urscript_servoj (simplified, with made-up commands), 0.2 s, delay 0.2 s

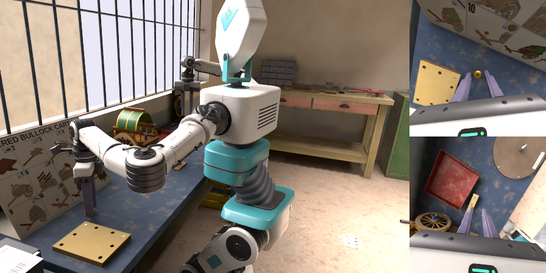R joints 110 43 -90 99 -73 101 -62, 450 -200 988, 0 0 -100, -87 -49 0, 26. L joints 120 105 -116 117 -96 96 57, 293 498 828, 0 0 -100, 70 -71 0, 40. Torso joints 275. Base. Camera -435 969 1334, 52 -80 -31, -83 -56 4
right: servoj([1.9254, 0.7503, -1.5726, 1.7255, -1.2751, 1.7603, -1.0757])
right: rq_move(203)
left: servoj([2.0863, 1.8400, -2.0296, 2.0382, -1.6705, 1.6698, 1.0002])
left: rq_move(175)
set_torso([0.275])
set_base([0.000, 0.000, 0.0000])

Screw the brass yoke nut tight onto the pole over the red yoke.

left: servoj([2.0678, 1.8423, -2.0485, 2.0369, -1.6847, 1.6327, 0.9984])
left: rq_move(255)
set_base([0.000, 0.000, 0.0001])
